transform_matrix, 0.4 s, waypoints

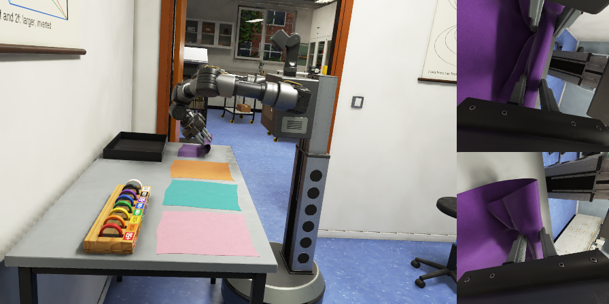R 426 -68 65, -67 25 -70, -72 2 70, 26. L 429 31 65, -68 -20 -70, -72 3 69, 25. Base. Camera 510 1767 464, -11 -96 -25, -99 9 9
right matrix: -0.194 -0.715 -0.672 0.426 -0.967 0.024 0.254 -0.068 -0.165 0.699 -0.696 0.065; gripper: 0.026
left matrix: 0.122 -0.720 -0.684 0.429 -0.979 0.027 -0.203 0.031 0.165 0.694 -0.701 0.065; gripper: 0.025
base: 0.000 0.000 0.000

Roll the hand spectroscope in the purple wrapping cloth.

right matrix: -0.194 -0.716 -0.670 0.432 -0.967 0.025 0.253 -0.069 -0.164 0.697 -0.698 0.049; gripper: 0.021
left matrix: 0.121 -0.719 -0.684 0.436 -0.979 0.028 -0.203 0.032 0.166 0.695 -0.700 0.049; gripper: 0.021
base: 0.000 0.000 0.001
